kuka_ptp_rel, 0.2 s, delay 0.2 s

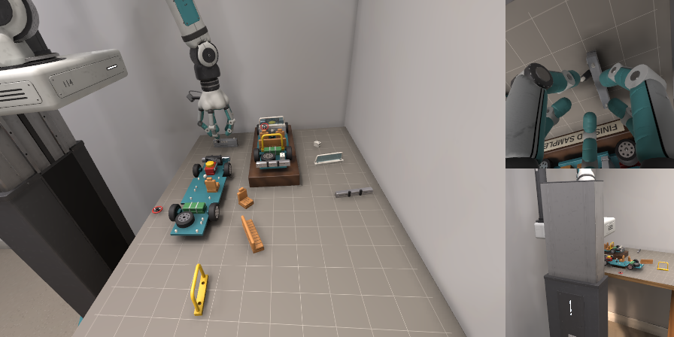R joints -32 43 122 -1 15 24, 411 219 70, 0 0 -100, 99 16 0, 48, tips 0 -32 147, 30 -10 147, 19 26 147, -19 26 146, -30 -10 147. Torso joints 806. Base. Camera 571 -560 406, -6 84 -55, 99 0 -11

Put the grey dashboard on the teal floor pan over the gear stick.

GRIP(47.4)
